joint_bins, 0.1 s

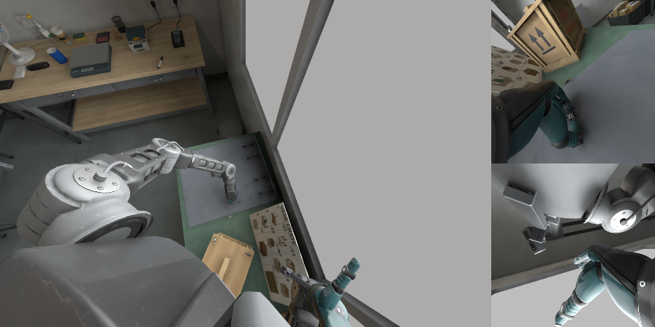R joints -37 16 -17 137 4 75 -5, 254 -161 706, 67 20 72, -68 -23 70, 96, tips 15 -12 123, 21 106 124, 4 106 125, -13 107 122. L joints 24 35 -81 56 105 -49 -128, 263 232 5, 1 -1 -100, 56 83 0, 14, tips 17 -26 106, 17 -67 108, 7 -43 74, -10 -40 66. Torso joints 675. Base. Head 45 69. Camera 200 39 1013, 26 26 -93, 71 -71 0

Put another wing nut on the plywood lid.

128 128 128 128 128 128 128 255 128 128 128 128 128 128 128 128 128 128 128 128 128 129 128 131 127 128 130 38 128 128 128 128 128 128 128 128 128 128 128 128 128 128 128 128 128 128
